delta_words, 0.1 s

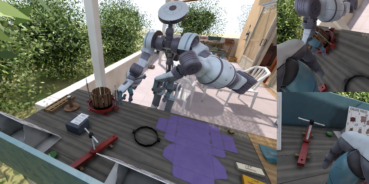R -72 516 746, 8 98 -20, -84 -5 -54, 23, tips 22 28 153, 22 88 155, 8 54 93. L 139 377 619, -13 98 -13, 71 0 -71, 23, tips 21 -28 153, 22 -88 155, 9 -54 93. Base. Camera 743, 2 49 87, 100 -4 0

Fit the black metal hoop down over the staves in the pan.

R right 18 down 11 near 20 tipaway 1 ccw 9 open 1t500500500i500501500m500500500 L right 8 down 26 near 2 cw 9 tipleft 1 open 1t500500500i500500499m500500500 B500500500
